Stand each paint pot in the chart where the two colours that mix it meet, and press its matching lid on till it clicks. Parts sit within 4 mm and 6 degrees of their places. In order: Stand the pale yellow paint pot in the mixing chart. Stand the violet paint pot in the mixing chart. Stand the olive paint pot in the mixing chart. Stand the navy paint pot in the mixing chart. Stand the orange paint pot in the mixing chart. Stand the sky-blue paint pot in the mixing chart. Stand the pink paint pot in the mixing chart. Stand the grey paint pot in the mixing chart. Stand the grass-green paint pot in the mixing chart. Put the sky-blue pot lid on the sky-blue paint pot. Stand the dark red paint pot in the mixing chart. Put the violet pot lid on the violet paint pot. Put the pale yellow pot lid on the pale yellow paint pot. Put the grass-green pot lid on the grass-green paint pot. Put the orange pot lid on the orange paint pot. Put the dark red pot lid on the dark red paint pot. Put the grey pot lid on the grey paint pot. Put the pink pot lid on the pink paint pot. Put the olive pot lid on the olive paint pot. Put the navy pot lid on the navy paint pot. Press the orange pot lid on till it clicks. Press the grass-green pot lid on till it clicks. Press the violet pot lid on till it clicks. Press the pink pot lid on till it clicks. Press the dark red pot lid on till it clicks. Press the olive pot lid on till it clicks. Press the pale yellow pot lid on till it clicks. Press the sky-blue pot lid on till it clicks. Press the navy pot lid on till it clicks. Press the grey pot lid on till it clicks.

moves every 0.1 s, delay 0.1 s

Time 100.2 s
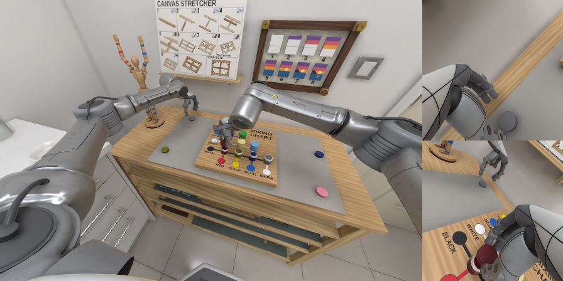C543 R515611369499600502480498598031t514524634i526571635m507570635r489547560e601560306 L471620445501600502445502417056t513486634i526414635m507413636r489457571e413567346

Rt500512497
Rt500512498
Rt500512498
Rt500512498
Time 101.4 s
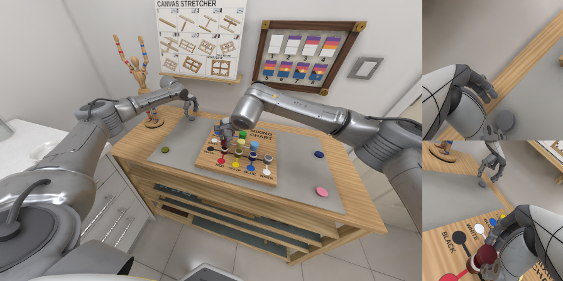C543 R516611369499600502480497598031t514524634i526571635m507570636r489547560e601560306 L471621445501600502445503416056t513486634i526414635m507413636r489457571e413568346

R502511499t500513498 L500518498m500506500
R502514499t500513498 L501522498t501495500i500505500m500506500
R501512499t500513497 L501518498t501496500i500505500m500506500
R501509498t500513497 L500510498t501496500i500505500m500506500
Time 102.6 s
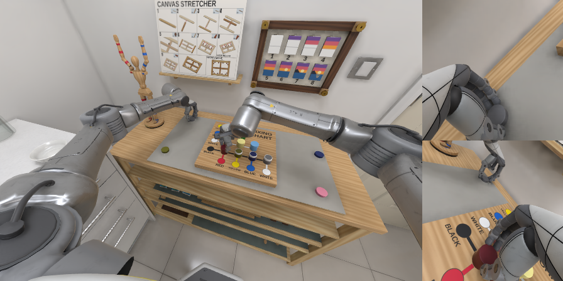C543 R516619369499600502480497598031t514524634i526571635m507570636r489547560e601564306 L471630446501600502445502416034t514478635i526429636m507429636r489457571e415573346

Rt500513498i499494499 Lt501485497i499505499m500506498
Rt500511498i499495499m500495498 Lt501486497r500500497
Rt500504499i500498499m500498499 L501492499t501486498i499505499m500506498r500500497
R501499499500501500500t500499500i500500499m500501500 L501481499t501486498r500500497
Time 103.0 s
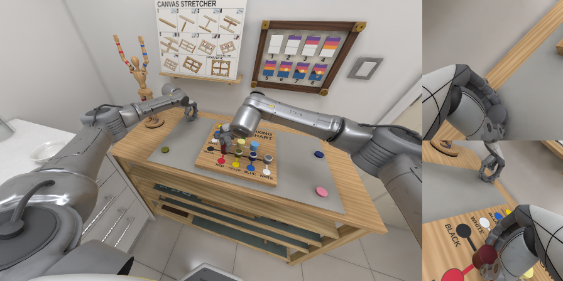C543 R516618369499600502480497598031t514523634i526571636m507571636r489547560e602564306 L471630445501600502445502416031t514477634i525429636m507429636r489457568e415573346

Ri500501500 L501467498t501490499i500504499m500505499r500500497
Rm500501500 L502458496500502500500t501490498r500499497
Rt500499500i500501500m500501500 L511457488500503500500t501490498m500505498r500499497e498479502
Rt500498500i500502500m500502500 L522462477500503500500t501490498e495481501
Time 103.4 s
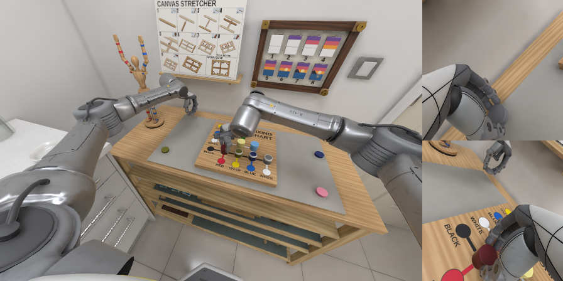C543 R516618369499600502481498598035t514522634i526573636m507572636r489547560e601564306 L472616445501600502444503417032t514477634i526429636m507429636r489456564e413568346

R501498499t499494500i500507500m500507500r500499502 L531474468500503500500t501490498r500499498e493489498
R501497499t499492500i500511500m500512500r500498505 L537487462500503500500t501489498i499505499m500506498
R501489499500501500500t499493500i500511500m500512500r500499506 L540496460500503500500t501487498m500507498r500499499
R502480498500502500500r500499506e499494501 L541499460499503500500t501487497i499506498r500498499
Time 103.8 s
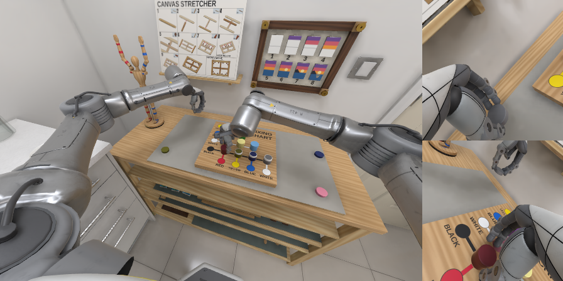C543 R516618369499600502481498598051t513515634i526582635m507582636r489545564e601564306 L485608431501600503440503420031t514476634i526429636m507429636r489455561e409562345

R512476492500503500500t500499500r500499505 L541499459499503500500t501487497
R526479484500503500500t500502500r500499504 L540499459499503500500t501487497m499507497
R540486477500503500500 L541499459500503500500t501487497
R548493473500504500500 L541500459500503500500t501487498
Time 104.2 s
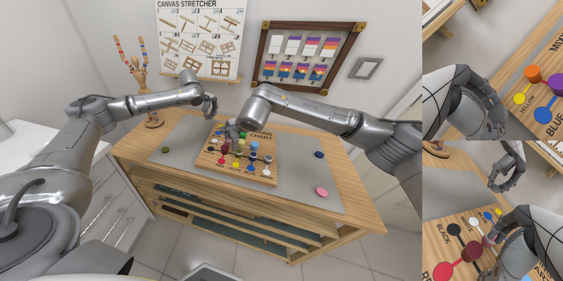C543 R524609365499600503485497599057t513514634i526586635m507587636r489544570e606560303 L502608414501600502437503422031t514476634i526429635m507429636r489453560e410564345

R551498471500504500500 L540500459499503500500t501487498e517505506
R551499471499503500500 L540500460499503500500t501487498e520502507
R551500471499503500500 L540499460500503500500t501487498
R551500471499503500500 L540499460500503500500t501487498
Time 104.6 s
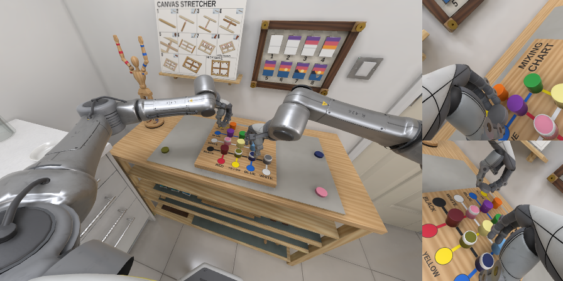C543 R544608353499600503490497599056t513515634i526586635m507587636r489544571e624558290 L518608398501600502434503425031t514477634i526429635m506430635r489453560e415566347

R551499471499503499500 L540499460499503500500t501487498
R551499471499503499500 L540499460499503500500t501487497
R550500471499503500500 L539499460500503500500t501487497
R550500472500503500500 L539499460500503500500t501487497
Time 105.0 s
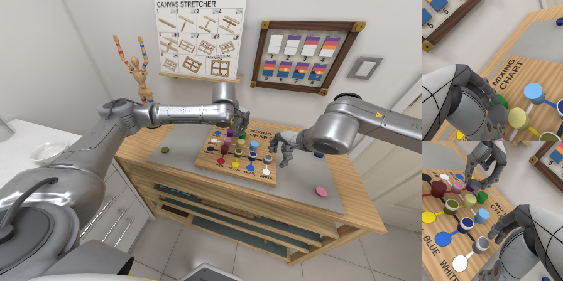C543 R566608341500600503494497600056t513515634i526586635m507587636r489544571e640555271 L535608381501600502431502428031t514476634i526429635m506430635r489453560e427569350

R550499472500503500500 L539499460500503500500t501487498e536504504
R550499472499504500500 L539499460500503499500t501487498e538502503
R549500471499504500500 L536499463500503499500t501487498
R548502472500503500500 L533501466499503500500t501487498
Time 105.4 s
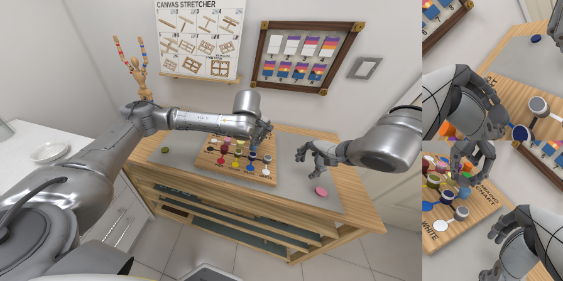C542 R587608329499600503499497600056t513515634i526586635m507587636r489544571e650550246 L551608364502600502428503430031t514477634i526429635m506430635r489453560e441570352

R541512477500503500500 L525504473500503500500t501487498
R531524482499503499500 L517508481t500490498i499504499m500505498
R518529489499503499500 L508508491t500490498
R507526495 L502503497499501499500t500490498
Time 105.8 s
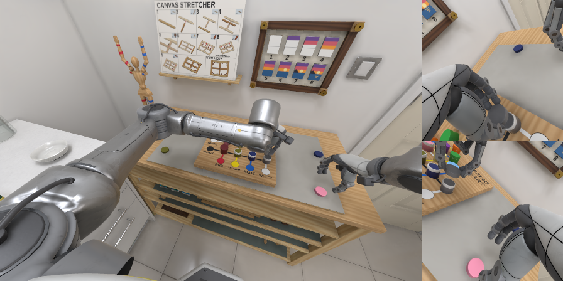C542 R603615320500600502504498600056t513515634i526586635m507587636r489544571e653546227 L561610355501600502426502433031t514477634i526429635m506429635r489453560e453573352

R500516498500501500500 Lt500490498
R499506499500501500500 L498499499500500500500t500490498
Lt500490498
Lt500490498
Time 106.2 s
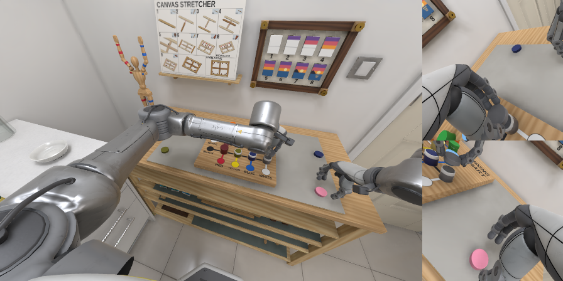C542 R604621320500600502505498600056t513515634i526586635m507587636r489544571e653549225 L562611354502600502426502433032t514477634i526429635m506430635r489453560e454574351

Lt500490498
Lt500490498
R498498500 L498499500t500490498
R497498501 L497499501t500490498
L497499501t500490498
R498499500 Lt500490498
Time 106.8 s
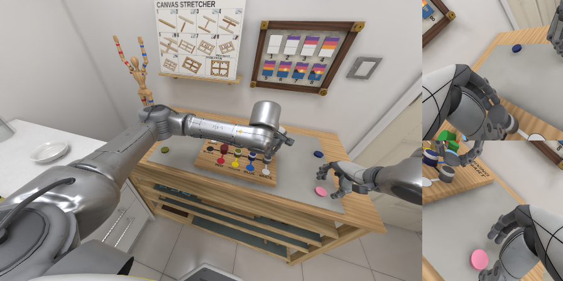C542 R604621320500600502505498600056t513515634i526586635m507587636r489544571e653549226 L561611354501600502426502433032t514477634i526429635m506430635r489453560e454574351

Lt500490498
Lt500490498
R498500499t500502500i500498500m500498500 L499500499t500490498
R498509499t501505500i500495500m500494500 L499505499t500490498
R499519499i500495500 L499511499t500490499
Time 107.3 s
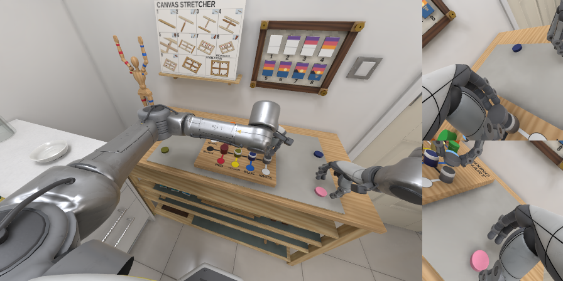C542 R603622320500600502505498600054t513516634i526585635m507586636r489544571e653549226 L561611355502600502426502433031t514477634i526429635m506430635r489453560e454574351

R500521499t501504500i500495500m500494500 L499513500t500490499
R499517499t501504500i500495500m500494500 L499512500t500490498
R498509499t501504500i500495500m500494500 L499509499t500490498
Rt501504500i500495500m500494500 L498507499t500490498
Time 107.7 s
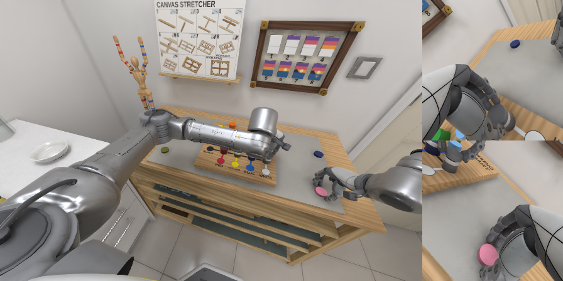C542 R604630320500600502505498600040t514521634i526578635m507577636r489544571e653553227 L561617354501600502426502433032t514477634i526429635m506430635r489453560e453577350

Rt501504500i500495500m500494500 L498504500t500490498
Rt501504500i500495500m500494500 L499503500t500490498
Rt500501500i500495500m500499499 Lt500490498
Ri500494500 Lt500490498
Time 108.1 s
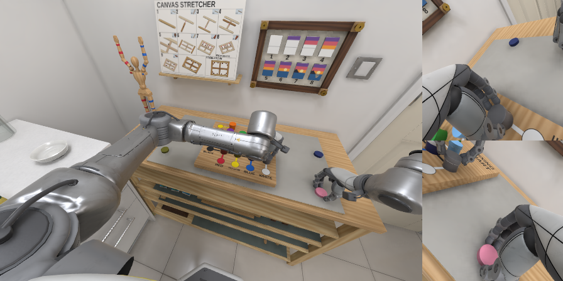C542 R604630320500600502505498600034t514522634i526572636m507571636r489544571e653554227 L561619355501600502426502433032t514477634i526429635m506430635r489453560e453579350

Rt500504500i499499500m500497499 Lt500490498
R499500499t501509499i499498499m500494499r500500499 Lt500490498
Rt501514497i499496498m500493498r500500497 Lt500490498
Rt501514497i499495498 Lt499490498
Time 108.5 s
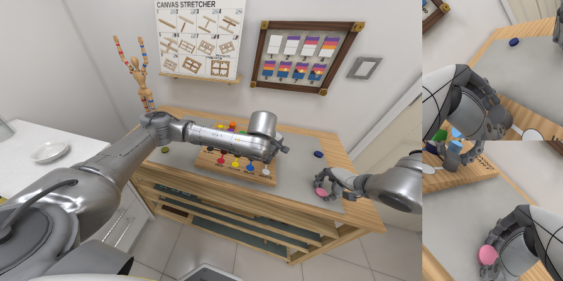C542 R604630320500600502505498600032t514522634i526571636m507570635r489544570e653554227 L561619355502600502426502433032t514477634i526429635m506430635r489453560e453579350

Rt501514497i499494498m500493498r500500497 Lt500492499i499503499m500504499
Rt501513498r500500497 Lt500497500i500501500m500501500
R499499500t501513498r500500497 L499499500500499500500t500501500i500499500m500499500
R499491500t501514498r500500497
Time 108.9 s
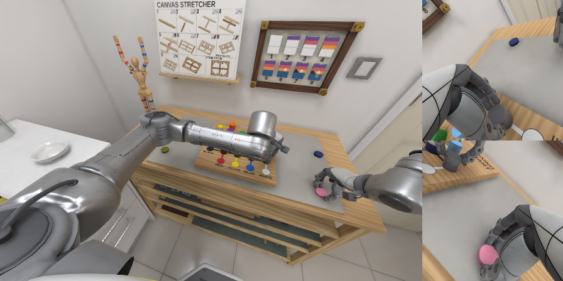C542 R604630320500600502505498600031t514523634i526571635m507570636r489544566e653554227 L561619355501600502426502433033t514478634i526429635m506429636r489453560e453579350

R499480499t501514498r500501497 Li500499500m500499500
R498467499500498500500t501513497r500501497 Lt500501500i500499500m500499500
R496458501500496500500t501513497 L498498499t500502500i500497500m500497500
R485458510500495500500t501513497r500501498 L498498499t499506500i500492500m500492500r500501503
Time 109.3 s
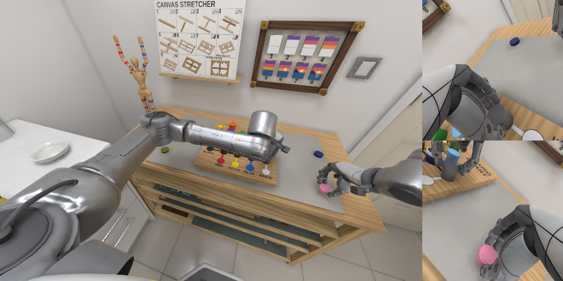C542 R603620320500600502504498600031t514523634i526571635m507570636r489545562e653550226 L561619355501600502426502433036t514479634i526427635m506427636r489453560e453579350

R473464519500494500500t501513497 L499496499t499508500i500488500m500488500r500502506
R463477528500494500500t501513497r500501499 L499489500500499500500i500490500m500489500r500503507
R458490532500494500500t501513498e491512554 L497480500500498500500t500503500i500494500r500502506e501486503
R455497533500494500500t501513498 L485477502500497500500t500499500r500501505e490484504
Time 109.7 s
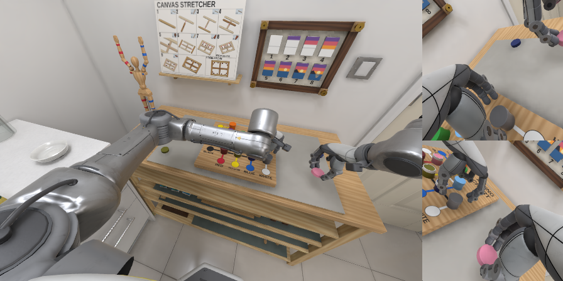C542 R592608329500600502495498600031t514523634i526571635m507570636r489546560e652548235 L561616355501600502427502432056t512487634i526415635m507415636r489456567e454578350

R454498533501495500500t501513498 L470479504500497500500e474487504
R453499532501495500500t501513497i500495499 L456486507500497500500
R453499532501494500500t501513497 L447492509500497500500t500499500
R454499533501494500500t501513498m499492497 L444498509500498500500
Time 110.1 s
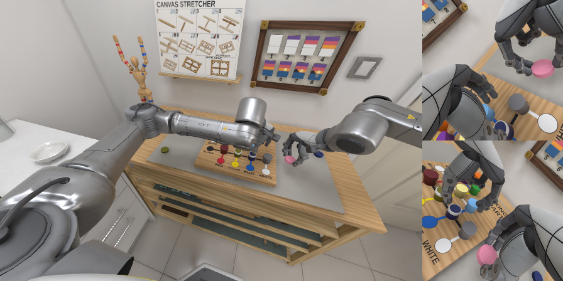C542 R573608343499600502487498599031t514524634i526571635m507570636r489546560e645553259 L548608357502600502430503429056t513486634i526414635m507413636r489457571e444572352

R455499533501495500500t501513498i499494499 L444499509500498500500
R456499532501495500500t501513498 L444500509500497501500e446493489
R455499532501494500500t501513498 L445500510500497501500
R455499533501494500500t501513497 L445500509499497500500
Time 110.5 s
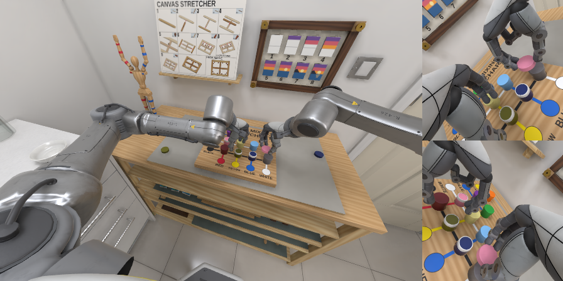C543 R555608358499600502479498598031t514524634i526571636m506570636r489546560e634557279 L525608361502600503433503426055t513485634i526414635m507413636r489457571e421571348

R455499533501495500500t501513497 L445499509499497500500
R456499533501495500500t501513497 L445499509
R457499532501495500500t500513498 L446499509500498501500
R460500530501494500500t500513498 L445499509500497501500
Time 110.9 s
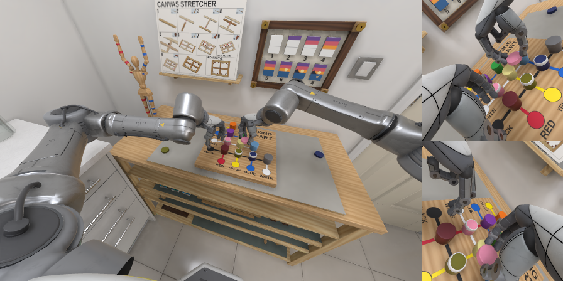C543 R536608372500600501471499596031t514524634i526571636m506570636r489546560e618559296 L502608366502600502435503424055t513485634i526414635m507413636r489457571e398568339

R464501527501494501500t500513498 L446499509500497501500e457478468
R473505521501495501500t500513497 L446499509500497500500
R482508514502497501500t500513497 L447499509500497500500
R492507506t500513497 L447500509500497500500
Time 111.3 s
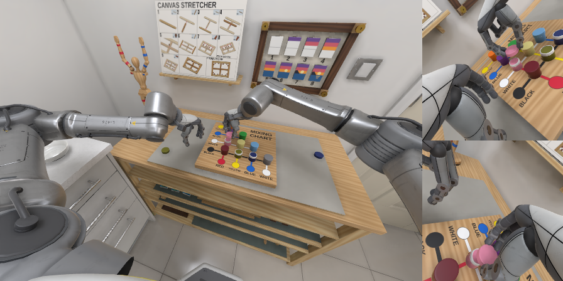C543 R522610383499600501463499593031t514523634i526571636m506570636r489546560e602560306 L479609370502600502439503421055t513485634i526414635m507413636r489457571e379560325

R499502501501499500500t500511498i499495499m500493497 L447498509500497501500
Rt500509499i499496499m500494498 L446500509500497501500
R501499499t500509499 L448503509500497500500
Rt500510498 L456513507500498500500
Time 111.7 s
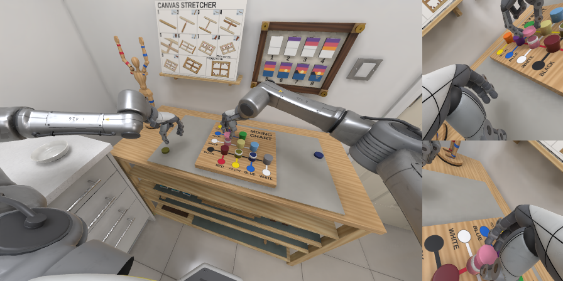C542 R520612384499600502462498593031t514523634i526571636m506570636r489546560e600562307 L456610375501600502442503419055t513485634i526414635m506413636r489457571e366548309

Rt500511498i499497499 L467524505500498500500
Rt500511498 L482528503500497501500
Rt500510498 L493526501
Rt500510498 L499515499
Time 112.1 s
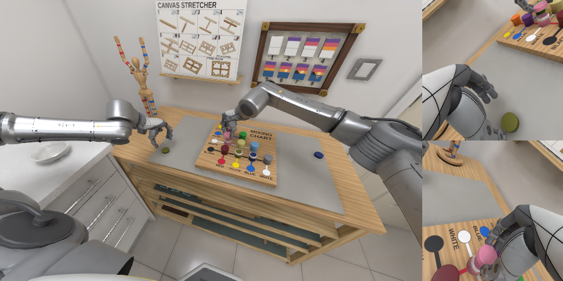C542 R521612385499600502462498593031t514523634i526571635m506570636r489546560e600562307 L444619377501600502445502417055t513485634i526414635m506413636r489457571e362545301

Rt500510498
Rt500510498 L501499498
Rt500510498
Rt500510498
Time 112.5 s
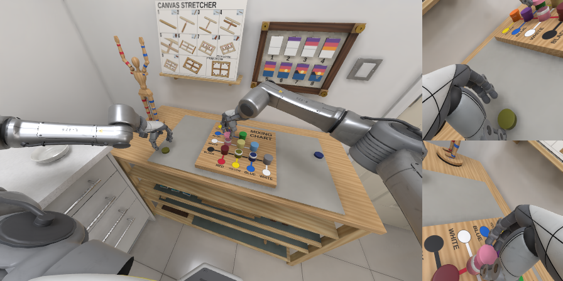C542 R521612384499600502462498593031t514523634i526571635m506570636r489546560e600562307 L443622377501600502445502416055t513485634i526414635m506413636r489457571e362547302

Rt500510498
R501499498t500510498 L501499498
R502499498t499510498 L502499498
R502499498t499510498 L502498498
Rt499510498 L502498499
Rt499510498
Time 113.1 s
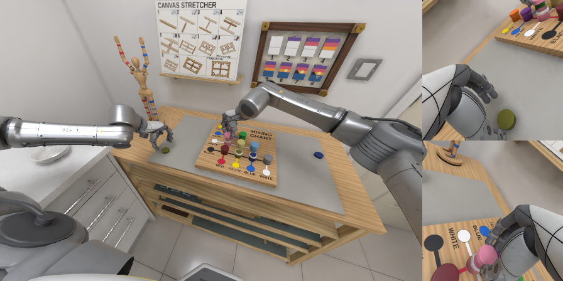C542 R521612384499600502462498593031t514523634i526571635m506570636r489546560e600562307 L444622377501600502445502416055t513485634i526414635m506413636r489457571e362548302

Rt499510498
R501501499t499510498 L500502498t500497500i500502500m500503500
R501507499t499510498 L501512498t501495500i500505500m500505500
R502512499t499510498 L501520498t501495500m500505500
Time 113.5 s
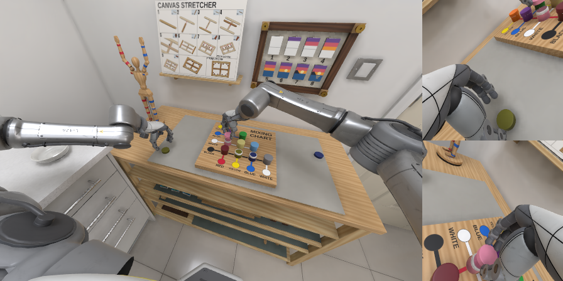C542 R521612384499600502462498593031t514523634i526571635m506570636r489546560e600562307 L444623377501600502445502416053t513484634i526415635m506415636r489457571e362548302

R501513499t499510498m500494497 L500521499t501496500i500505500m500505500
R501510499t499510498 L500516499t501496500i500505500m500505500e501509504
R501507499t499510498 Lt501496500i500505500m500505500
R501506498t499510499m500494498 L501500498t501496500i500505500m500505500
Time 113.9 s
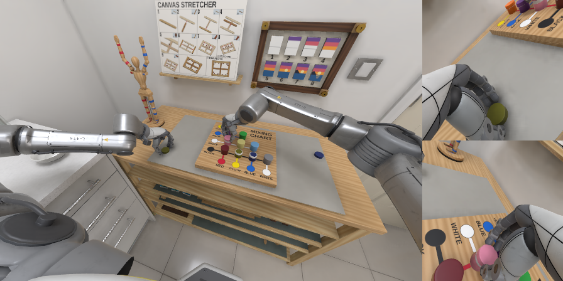C543 R521617384499600502462498593032t514523634i526571635m506570635r489546560e601564307 L444630377501600502445502416041t514479634i526422635m506422636r489457571e362553303

R500504499t499510499 Lt501496500i500505500m500505500
R500503499t499510498 Lt501495500i500505500m500505500
Rt499510498 Lt501495500i500505500m500505500
Rt499510498 Lt500498500i500501500m500501500
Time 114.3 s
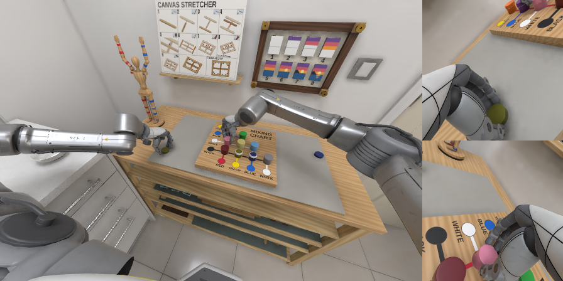C542 R521619385499600502462498593032t514523634i526571635m507570635r489546560e600566307 L444630377500600502445502416034t514477634i526427636m506427636r489457571e362552304

Rt499510498 Lt501494499i499502500m500502499
Rt499510498 Lt501489498i499503499m500504498r500500497
Rt498510498 Lt501486497i499505498m500505497
Rt498510498 Lt501487497m500505498r500500497
